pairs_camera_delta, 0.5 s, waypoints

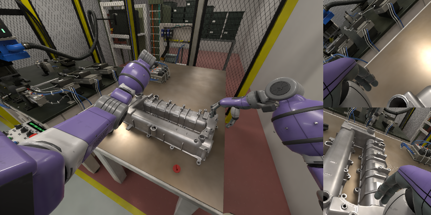R 260 56 493, -13 80 59, -63 -52 57, 60, tips 15 10 124, 21 85 126, 4 85 126, -13 85 121. L -159 -103 675, -6 82 57, 83 35 -43, 87, tips 15 4 124, 21 -97 125, 4 -98 125, -13 -99 122. Base. Head 26 39. Camera 1404, 0 -78 -63

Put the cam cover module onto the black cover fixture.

R: position x=-31 y=+10 z=-2 rotation rx=-9.2 ry=-19.2 rz=-10.2 grip=-1 thumb thumb_x=+0 thumb_y=+0 thumb_z=+0 index index_x=+0 index_y=+0 index_z=+0 middle middle_x=+0 middle_y=+0 middle_z=+0 ring ring_x=+0 ring_y=+0 ring_z=+0 | L: position x=+1 y=+6 z=-4 rotation rx=-6.4 ry=-5.2 rz=+0.0 grip=-1 thumb thumb_x=+0 thumb_y=+0 thumb_z=+0 index index_x=+0 index_y=-1 index_z=+0 ring ring_x=+0 ring_y=-1 ring_z=+0
